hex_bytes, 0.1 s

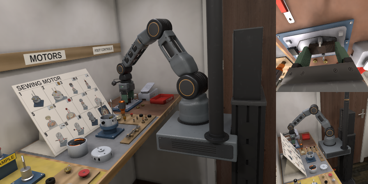R -95 327 1251, 0 100 1, 42 -1 91, 71. Base. Camera 1230, -2 23 97, 99 10 0

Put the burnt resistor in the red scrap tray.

8018007D380080080046F800800800
